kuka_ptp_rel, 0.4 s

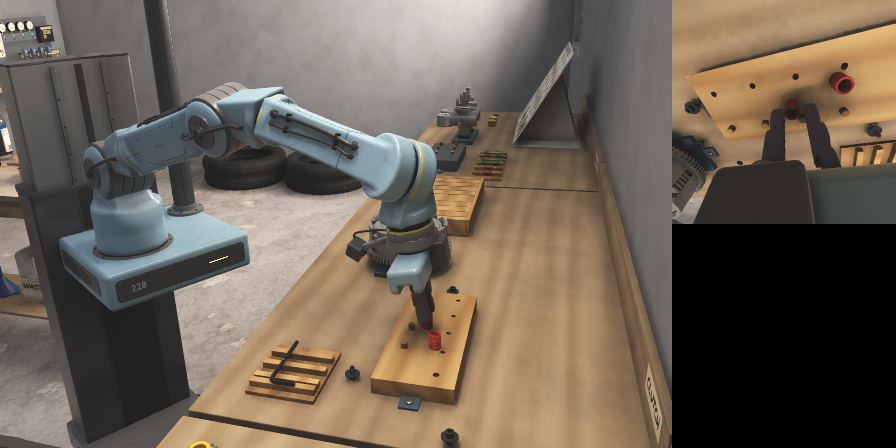R joints -5 65 12 38 -29 79 -43, 791 126 52, 16 10 -98, 53 -85 0, 21. Torso joints 482. Base. Camera 1305 -438 460, -73 59 -35, 64 77 -5

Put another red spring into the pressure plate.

PTP_REL {A1 0.02, A2 0.03, A3 -0.01, A4 -0.06, A5 0.01, A6 0.01, A7 -0.02}
GRIP(9.7)
